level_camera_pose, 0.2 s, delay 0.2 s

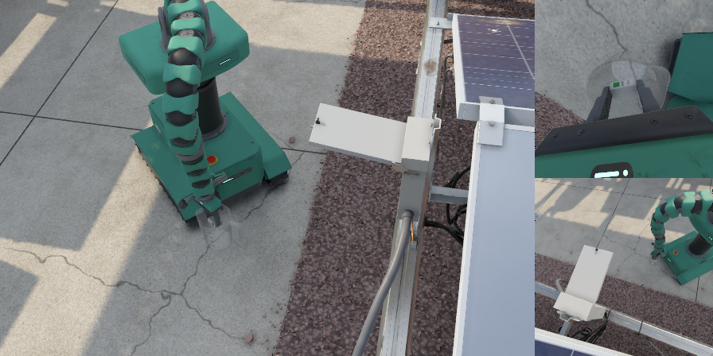R -315 1727 1370, 7 100 -6, -66 9 74, 44. Camera 1860, -5 74 67, 100 7 0
R421932592507600494434509574044

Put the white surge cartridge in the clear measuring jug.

R421942592501600500434501575038
